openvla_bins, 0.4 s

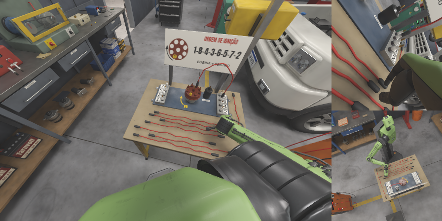R 379 108 707, 44 61 66, 29 -79 54, 9, tips 15 30 125, 15 63 125, 6 44 75, -10 41 67. Base. Head -18 56. Camera 698, 0 -56 -83

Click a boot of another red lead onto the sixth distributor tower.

160 114 138 122 138 108 24 128 128 128 128 128 128 128 128 128 128 128 128 128 128 128 128 128
